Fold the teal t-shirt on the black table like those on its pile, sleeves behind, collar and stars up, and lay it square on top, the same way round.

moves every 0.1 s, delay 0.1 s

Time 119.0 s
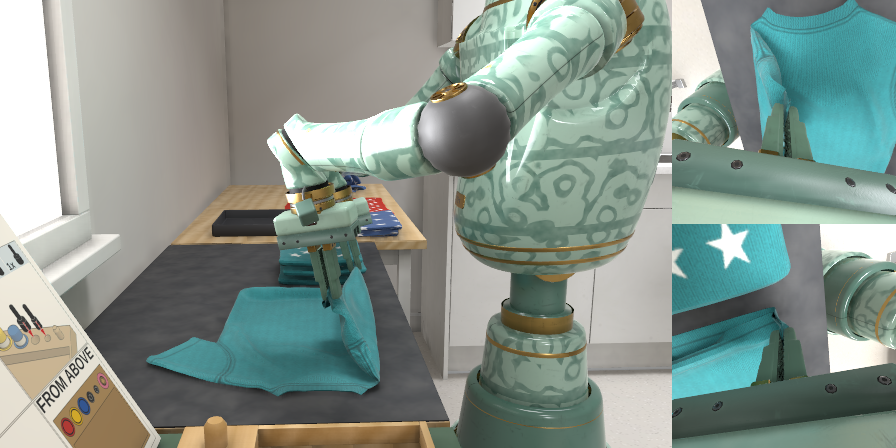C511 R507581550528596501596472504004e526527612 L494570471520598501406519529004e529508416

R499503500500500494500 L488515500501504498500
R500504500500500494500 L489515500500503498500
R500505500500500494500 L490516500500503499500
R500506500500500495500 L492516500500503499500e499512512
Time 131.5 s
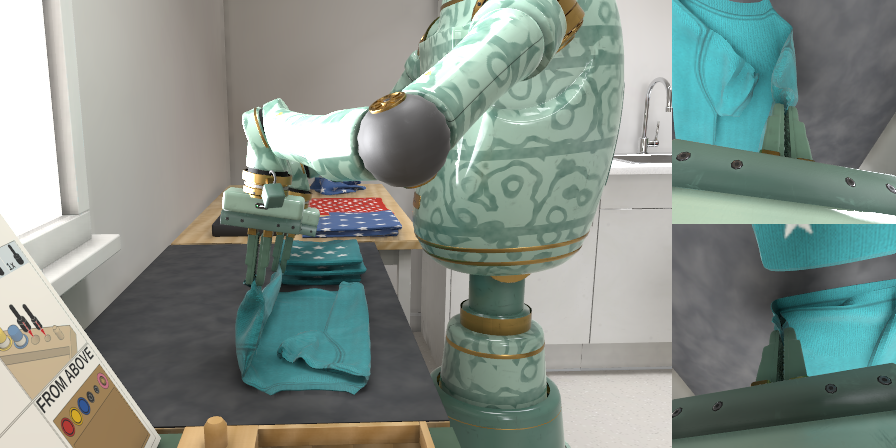C511 R471581547476597499597524504004e514532614 L471564473485599499401485498003e516509410

R512502500500500505500 L527506500502489502500
R512502500500500504500 L526507500502490502500
R510502500500500504500 L524509500501490502500
R509502500500500505500 L521509501502490502500
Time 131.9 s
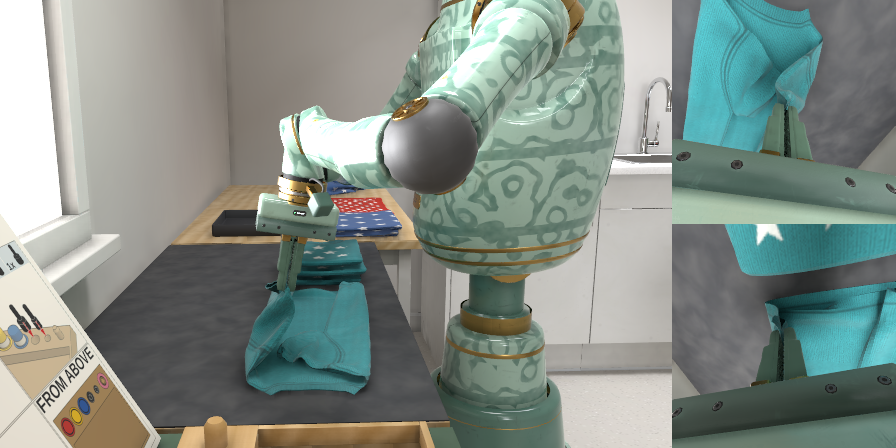C511 R475581547470595499595530504004e517533615 L482567473482598500403482483003e522511407

R507503500499500505500 L518510500502491502500
R505504500499500504500 L516511500501492502500
R504505500500500503500 L514514500501493502500
R504505500500500503500 L512516500501494502500
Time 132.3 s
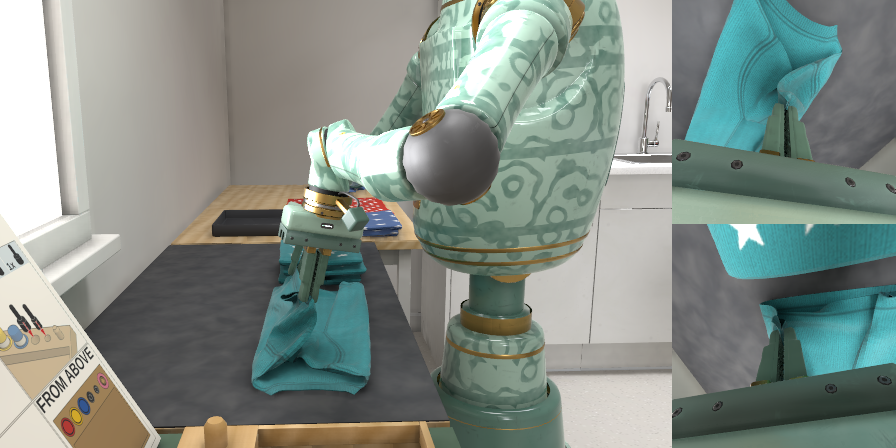C511 R478583547464593499593536504004e520534617 L488572473479598499407479471003e527514406

R503505500500500503500 L511517500501494502500
R502505500500500503500 L510518500501495502500
R502506501500500503500 L508518500502495502500
R502506501 L506517500502495502500
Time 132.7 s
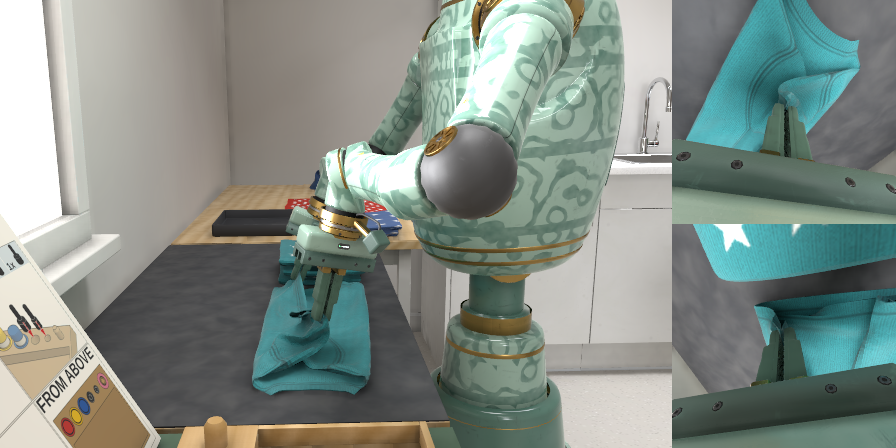C511 R479586548460592498592540504004e522535617 L492579473476597499410478464003e531517406

R501505500500500502500 L505516500501496502500
R500504500500500502500 L505514500500497502500
R500503500 L503509500500498501500
hold
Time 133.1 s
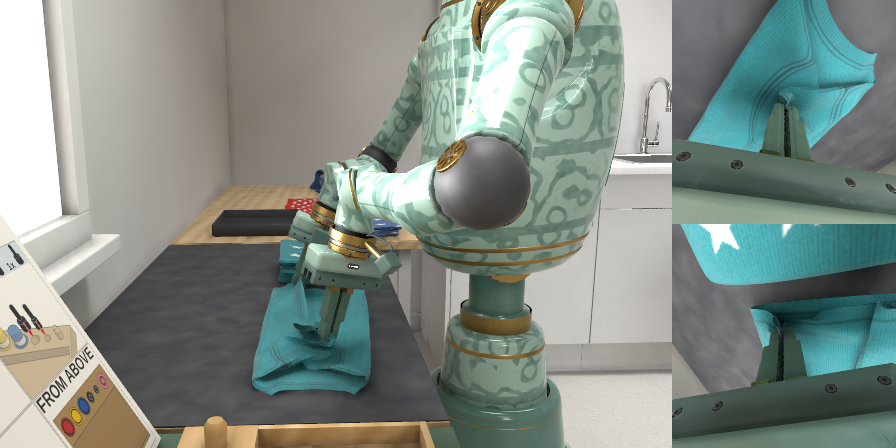C511 R479587548458591498591542504004e523536617 L494585473474597499412476459003e534520406

R500500500
hold
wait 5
R503500500 L501500500500501499500
R505500501500500499500 L502500500500502499500
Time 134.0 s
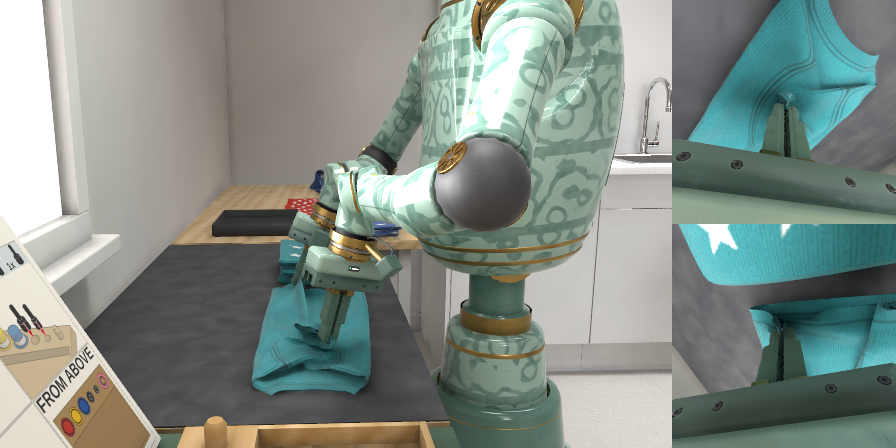C511 R479588548458591498591542504004e523536617 L494585473475597499412477460003e534520406

R507501501500500498500 L504500500500503499500
R508501501500500497500 L505500500499503498500
R508501501500500497500 L504501500499503498500
R506500501500501498517 L503501500499503498517
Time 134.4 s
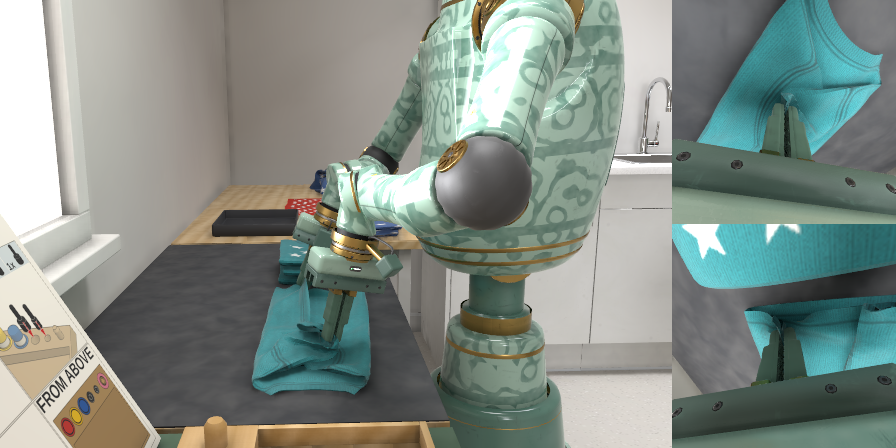C511 R482588548461592498592539504004e524536618 L495585473477597499409478464003e534519406

L502500500
R502500500500500499500
hold
hold
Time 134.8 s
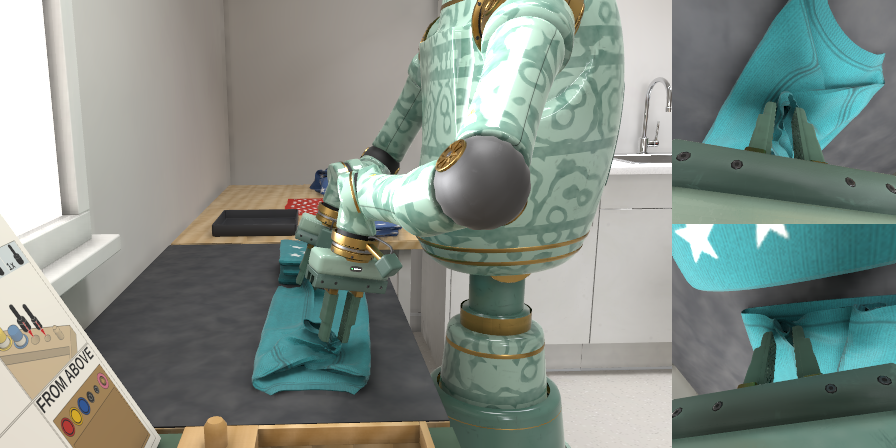C511 R483588548463593499593537504021e524536618 L496585473478598499409479465020e533519406

R502500500500500499500 L503500501
R505501500500500498500 L506501501500500499500
R508501499500500497500 L508501501500501498500
R509502499500500496500 L509501501500501497500
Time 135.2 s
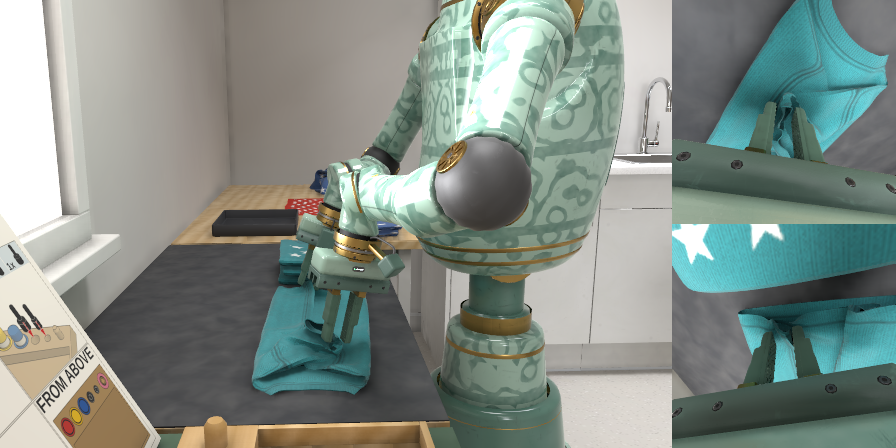C511 R485589548465594499594535504021e525536618 L498586473479598499408480466020e534519406

R510501500500500495500 L510501501500501496500
R510501500500500494500 L510501502500501496500
R510501500500500494500 L510501502500502497500
R510501500501500494500 L511501502500502497500
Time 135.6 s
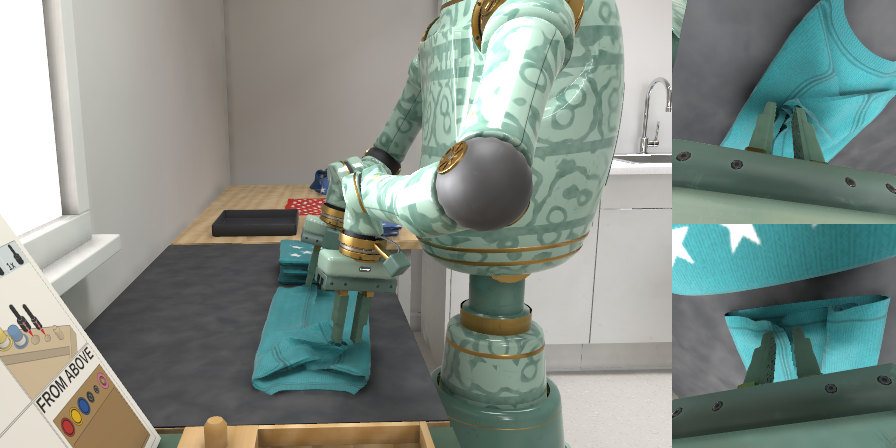C511 R489589548473596499596527504021e525537618 L502586474484599500407485468020e534520406

R511500500501500494500 L511500501500502496500
R511499499500500494500 L511499501500503496500
R511498499500500493500 L511499501500503496500
R511497500500500493500 L510499500499503496500
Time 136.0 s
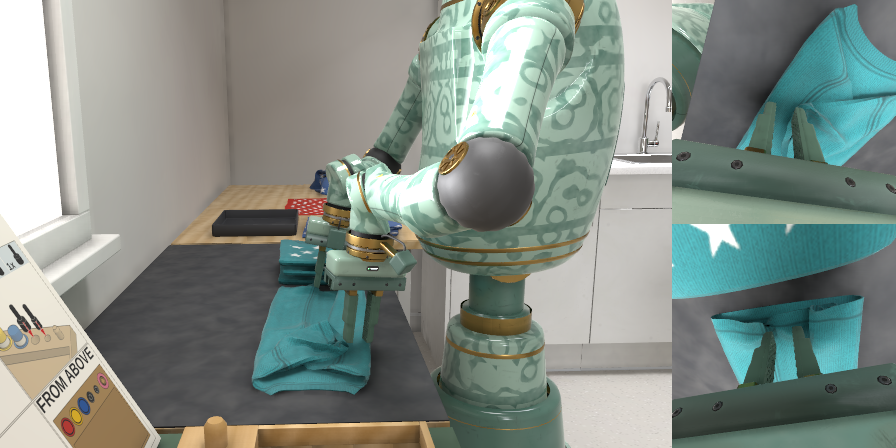C511 R493589548481598499598519504021e525537617 L506586474489599500405490471020e534519406

R509496500500500493500 L508498500499503495500
R506496500500500494500 L506497501500504496500
R503492500501500495500 L503494501500506497500
R501487500501500495500 L500489500500508497500
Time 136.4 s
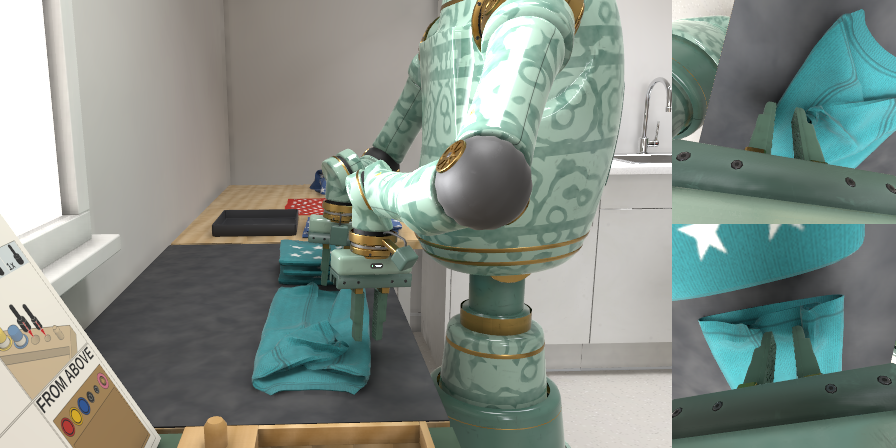C511 R496586548491600500599509504021e524536616 L509584474496600500402496479020e533519406

R498480499500500495500 L498483499500508497500
R497476499500500496500 L497479499500507498500
R496473499500500496500 L496476499500507498500
R496473498500499496500e482490497 L495476499500507498500
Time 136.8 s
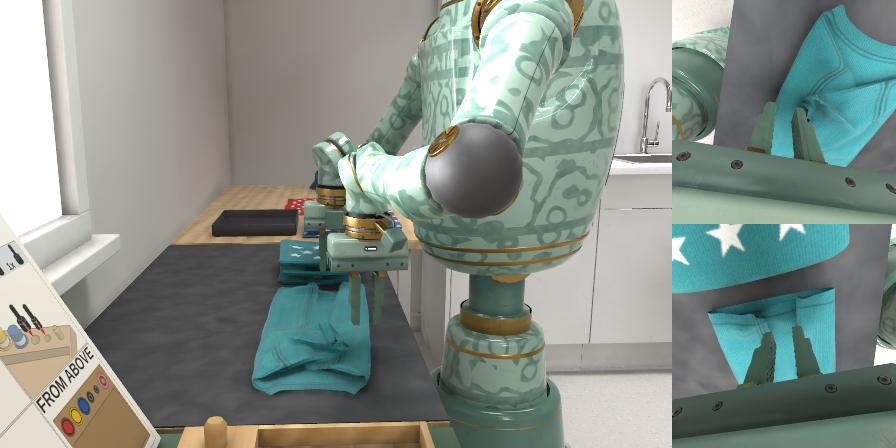C511 R495578547496600500600504504021e518533616 L508577474498600500401498488020e530515405

R495475498500500497500e482489497 L495477499500506498500
R495478498501500498500e483489498 L495480499500505499500
R497487500501500498500 L497488499
R499495500500500499500
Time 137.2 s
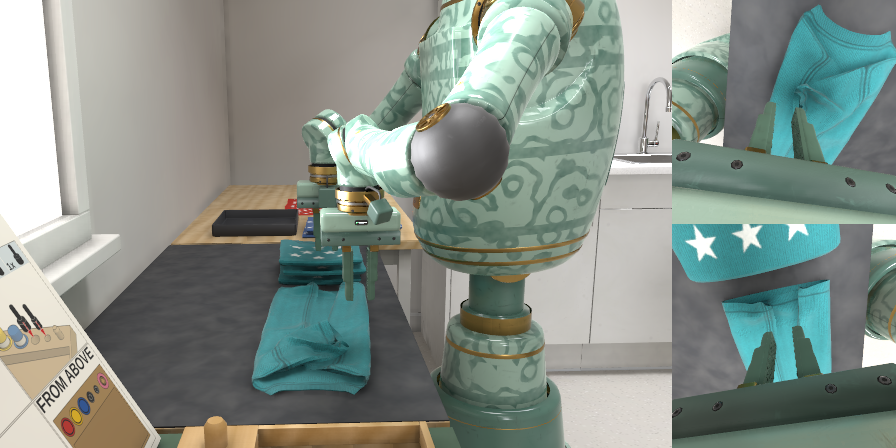C511 R493569547500600500600500504021e511529615 L506569473500600501400500496020e527511404

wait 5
R500500500
hold
hold
R500500500
B495495500
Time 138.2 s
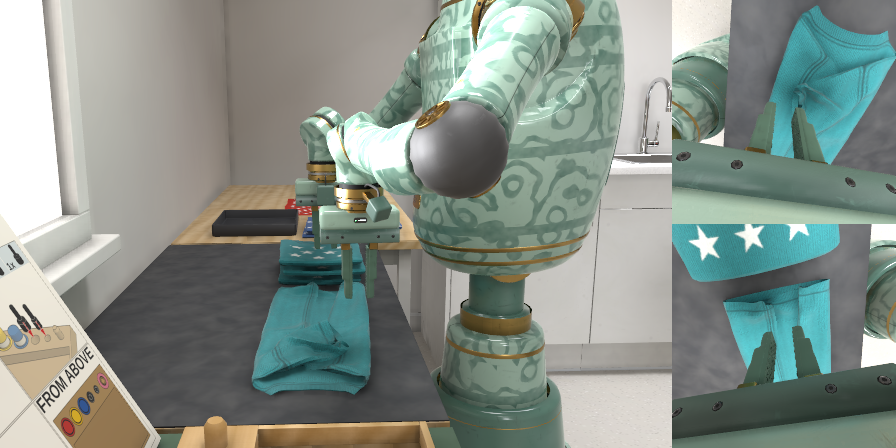C511 R493569547500600500600500504021e511529615 L506569473500600501400500495020e527511404

B487488500
B478480500
B472474500
B469471500
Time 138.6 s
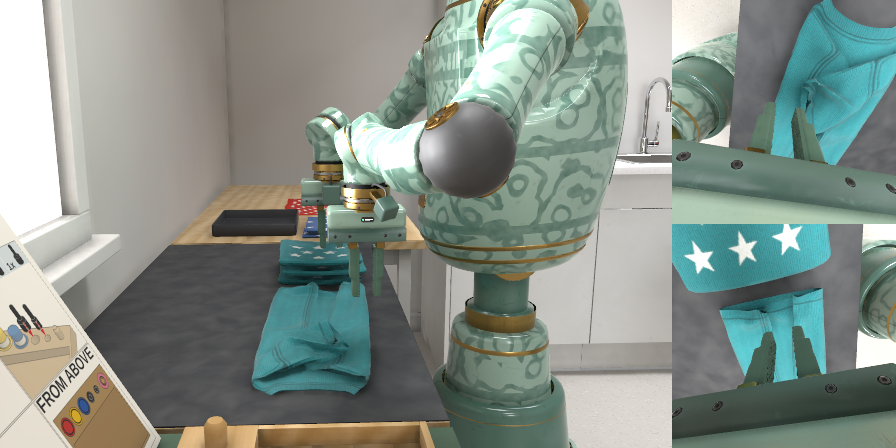C511 R499569553500600500600500504021e519529622 L512569479500600501400500495020e535511411

B470472500
B474476499
B481483499
B491492500
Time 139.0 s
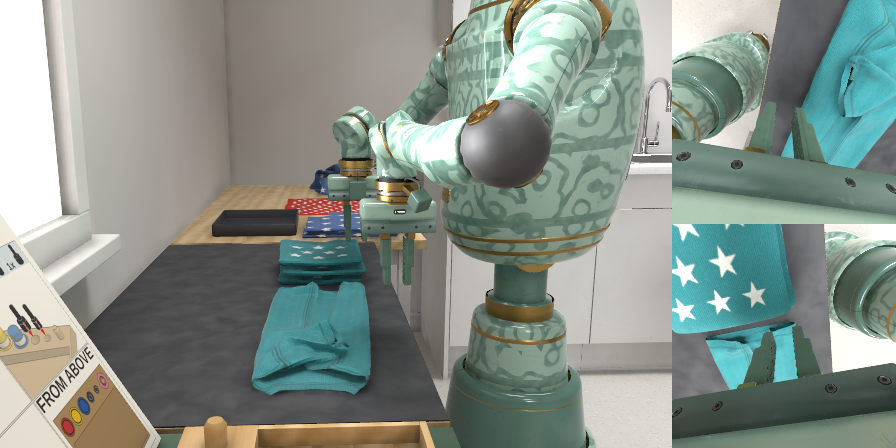C511 R511569565500600500600500504021e530529633 L523569491500600500400500496020e545511422

hold
hold
hold
hold
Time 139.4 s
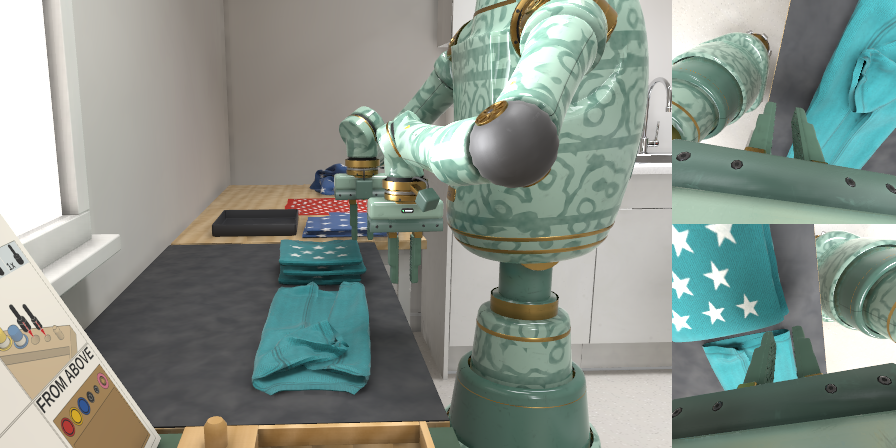C511 R511569565500600500600500504021e530529633 L524569492500600501400500496020e545511422

R501499500500503500500 L496498503500504500500
R500500497500507500504 L489498505500507500505
R499500496500510500500 L484497507500510500500
R499499497500511501500 L484497508500511499500
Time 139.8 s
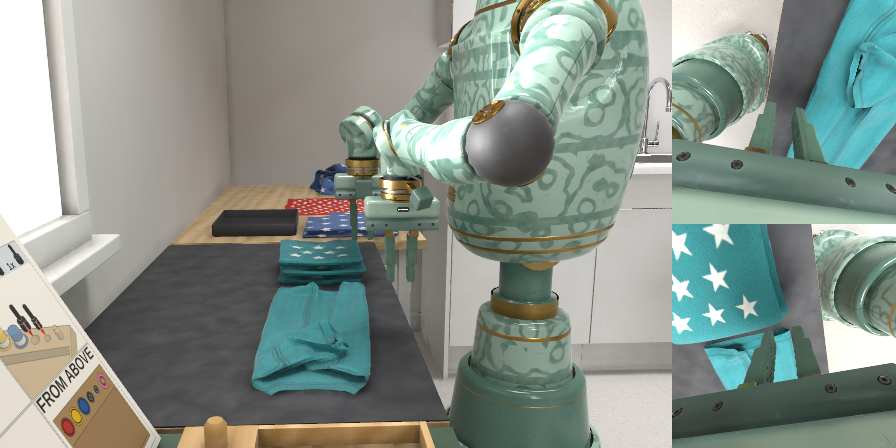C511 R511569565500600500600500497025e529529633 L521569493500600501400500502025e542511424

R500499497500511501500 L482496509500512499500
R500499496499512500506 L481497510501513500505
R500499495499513500500 L480497511501514500500
R500499495500514501500 L479498512500515500500
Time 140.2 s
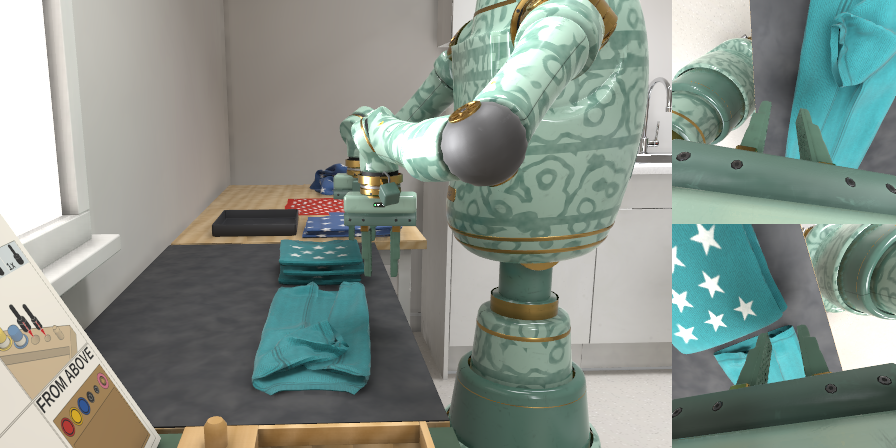C511 R511569563499600500598501480031e528528632 L514567497501600501402501520030e537511429

R500500495500515501500e499502495 L478497514500516500500
R499500496500516500500e500502495 L478498515500516500500
R499499495499516500500 L479498515500517499500
R499499495499516501504 L479499516501517499505
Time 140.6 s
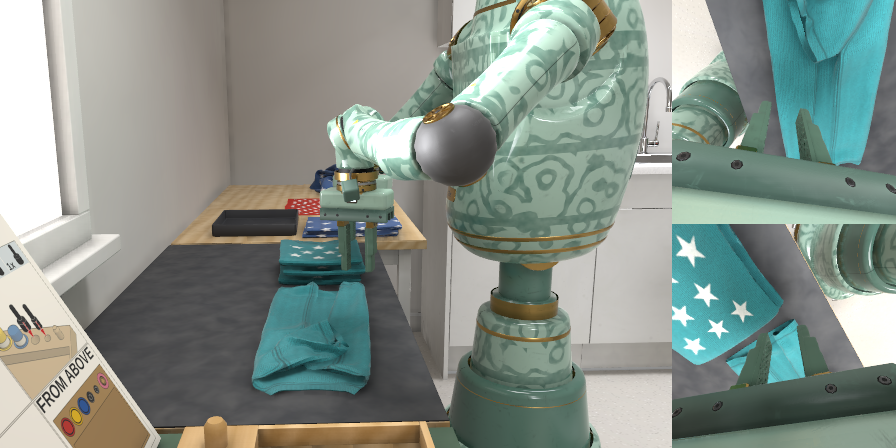C511 R511569561498600500591502459031e527529630 L505567503502600500409502542030e529512436

R499500494500517501500 L480499518501518500500
R499500494500518500500 L481499519501518500500
R499499494499518500500 L482499520500519500500
R499499495499517501500 L482499521500518500500
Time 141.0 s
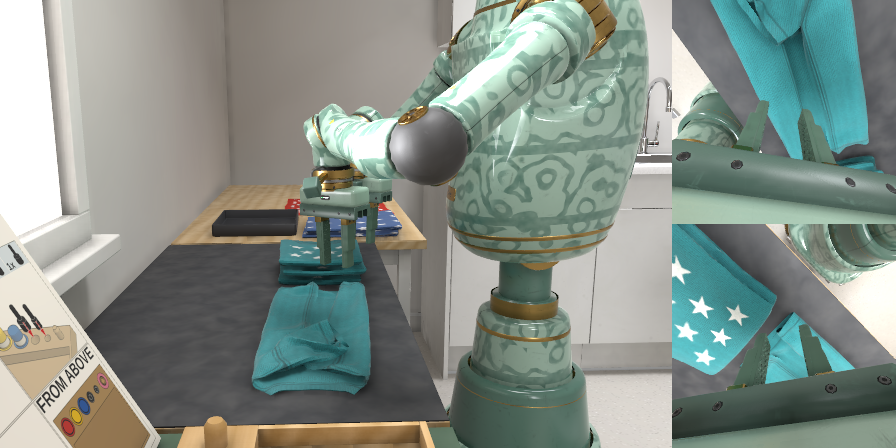C511 R510569559497600500578502437035e526528628 L496566510504600501424502564035e523513445

R499500495499517501500e499502494 L484500522501517500500
R498501494499517501506e500503494 L485501523501516500505
R498502494499517501500e500503494 L486503523501516499500
R498503495499516501500e501503495 L486504523501516499500
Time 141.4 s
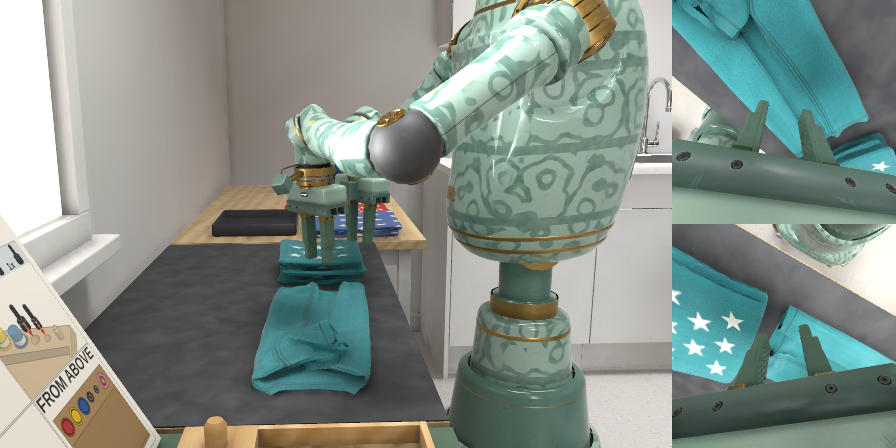C511 R509569556495600499560502420041e525529626 L489567519504600500442502581040e518514456

R499505495499516501500 L487505524501516499500
R499505494499516501500 L487506524501515500500
R498505494499515501500 L487507523502514500500
R498506495499515501504 L488508523502514500505
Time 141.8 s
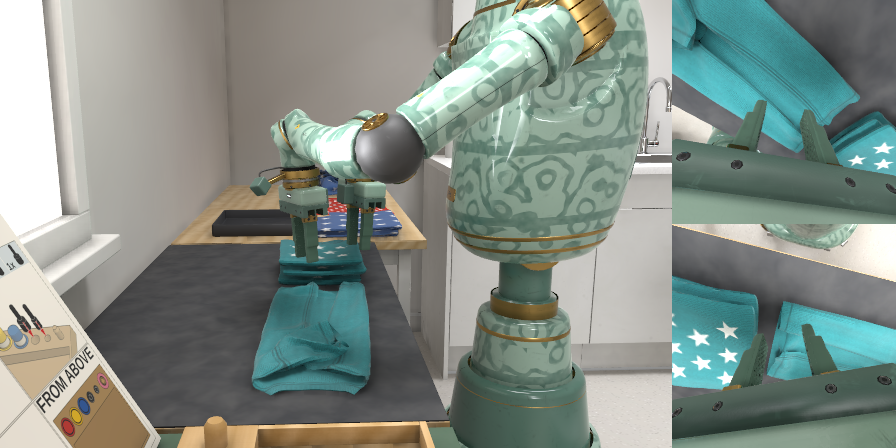C511 R508571554494600499540502408041e526530623 L483569529506600500462502592040e515516467

R498506495499514501500 L489508523501513500500
R498506495499513501500 L490508522501513500500
R498506495499513501500 L491508521501512500500
R499506496499512500506 L492508520501512499505
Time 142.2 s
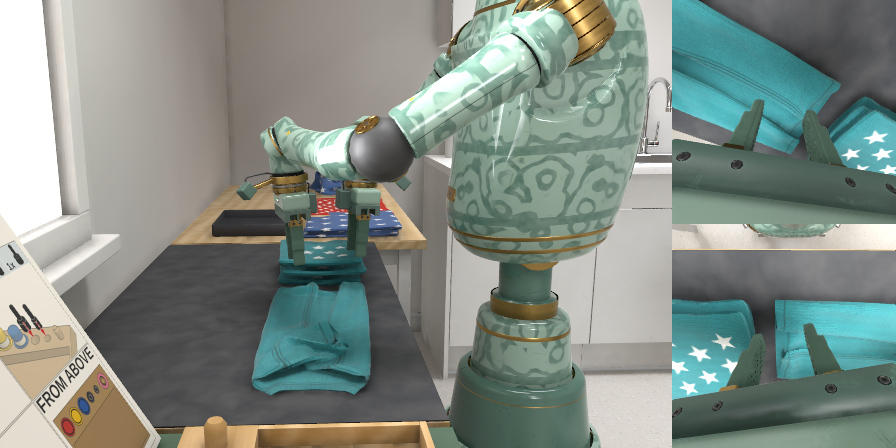C511 R507574552492600500520501402045e527532621 L479573539507600501481501598045e514516479

R499506496499511500500 L493508519501511500500
R498506496499510501500e506506495 L493507518501510500500
R498505496499509501500 L495507517501508500500
R499504497500508501500 L496505514501507500500
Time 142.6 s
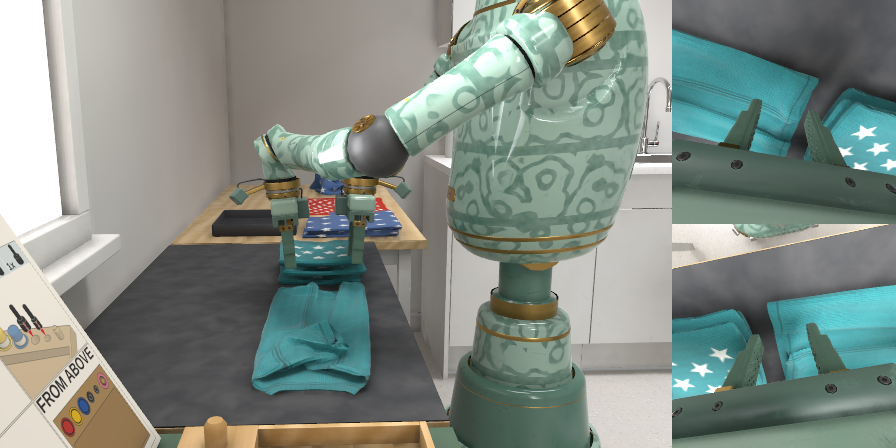C511 R507577550492600499505500400051e529534619 L476576547509600500496500600050e514515489

R500502499500505500500 L498503508
hold
L500500500
L500500500500500500500
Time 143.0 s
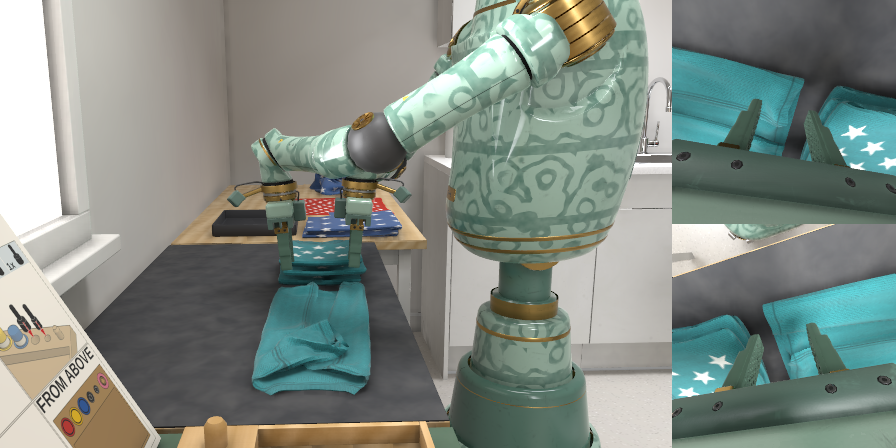C511 R506577550492600500499500400051e529534619 L475577550509600501501499600050e514515492

hold
hold
R500504501 L500503500500500501500
R500508501 L500508501
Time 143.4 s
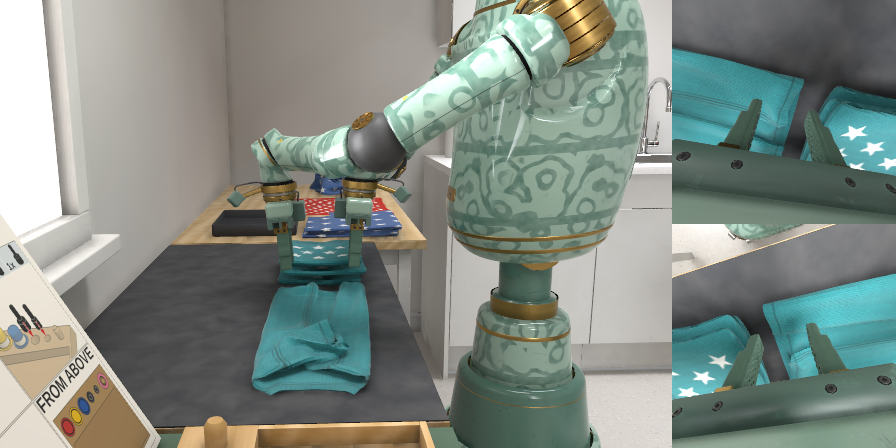C511 R506578550492600500499500400051e529534619 L475578550509600501501499600050e514515492

R501512502 L500511501500501501500
R500513503500500499500 L500512501500501502500
R501515502 L500513501
R500514501500500499500 L500513501500500502500
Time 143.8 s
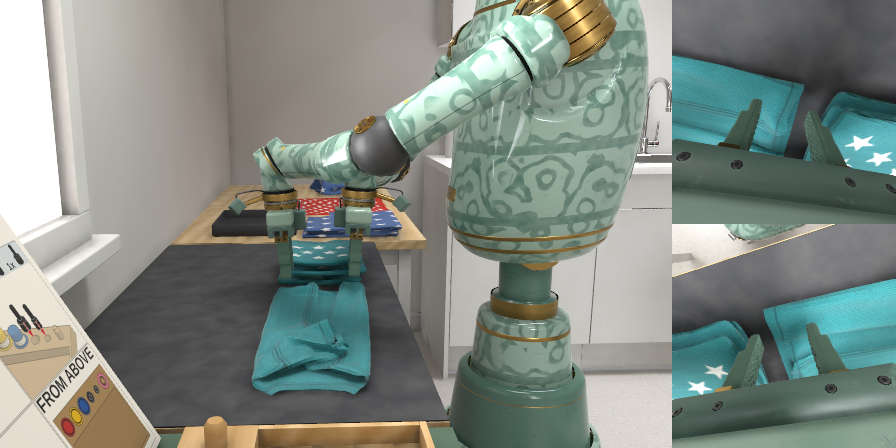C511 R506584551493600500499500400051e531536619 L474583550507600500502499600050e516517494

R501514501500500499500 L500513500
R501513501 L500512500
R501512501499500499500 L500511500500500501500
R500511500 L501510501
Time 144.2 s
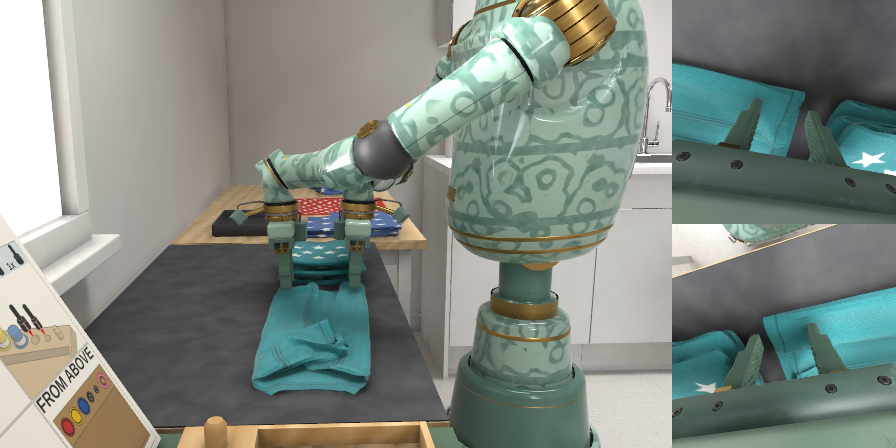C511 R507589551494600500499500400051e533537619 L474588550505600500502500600050e517518496

R500510500500500499500 L501509500500500501500
R501508500 L501507500500500501500
R501506500 L500506499
R500504500 L500504500
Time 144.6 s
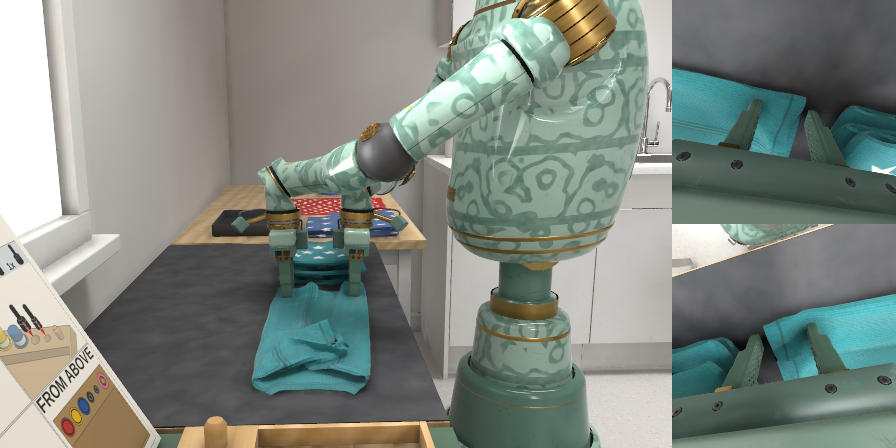C511 R507593551495600500499500400051e534538619 L474592550504600500502500600050e518519497

R500503500 L501502501
hold
hold
hold
R500502500499500500495 L500502499499500500496
